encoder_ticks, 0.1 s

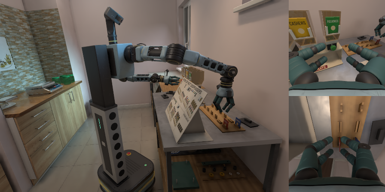R joints 88 94 -115 59 106 -71 6, 273 -699 113, -5 5 -100, 71 -70 -7, 18, tips 19 -17 131, 19 17 131, -19 17 131, -19 -17 131. L joints 40 -3 -72 72 -157 8 -76, 480 -276 196, 42 -90 -14, -91 -42 0, 48, tips 19 32 115, 19 -32 115, -19 -32 115, -19 32 115. Torso joints 752. Base. Camera -611 -977 494, 66 69 -30, 70 -71 -9
3045,3118,740,2720,3250,1244,2115,18,19,-17,131,19,17,131,-19,17,131,-19,-17,131,2499,2016,1230,2868,260,2134,1183,48,19,32,115,19,-32,115,-19,-32,115,-19,32,115,752,0,0,2048

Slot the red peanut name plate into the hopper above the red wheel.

3000,3072,687,2607,3356,1285,2020,18,19,-17,131,19,17,131,-19,17,131,-19,-17,131,2499,2017,1230,2869,260,2133,1183,47,19,33,116,19,-32,115,-19,-32,115,-19,32,115,752,0,0,2048
